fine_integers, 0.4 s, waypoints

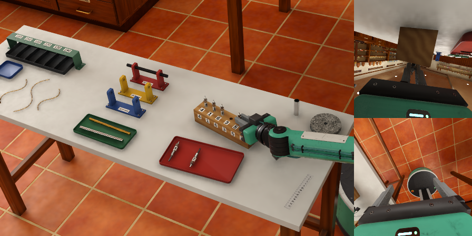R 491 97 267, 0 0 -100, 0 -100 0, 110. L 372 601 79, 92 -28 -27, 29 96 -1, 12. Camera -501 1694 1398, 54 -50 -68, -75 -65 -12
49150,9724,26687,31398,1,-28,11000,37176,60149,7893,2650,18255,-2097,1244

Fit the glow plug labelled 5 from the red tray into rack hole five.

49127,9725,26692,31395,8,-40,11000,37205,60138,7765,2601,18284,-2152,2441
